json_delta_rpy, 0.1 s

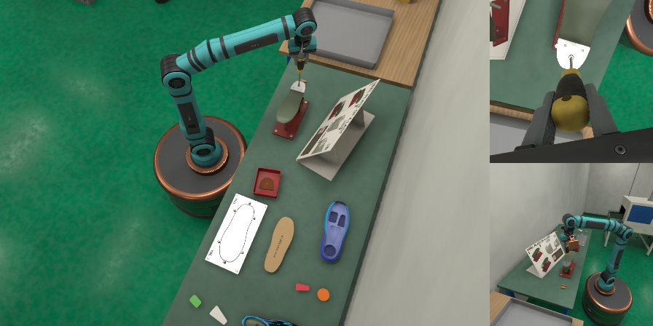R 537 257 321, -1 1 -100, -92 -40 1, 31. Base. Camera 750 -811 1588, -21 38 -90, 95 31 -9

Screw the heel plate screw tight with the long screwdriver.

{"arm": {"rotation": {"roll": -0.1, "pitch": 0.0, "yaw": -12.2}, "grip": 0.20}}
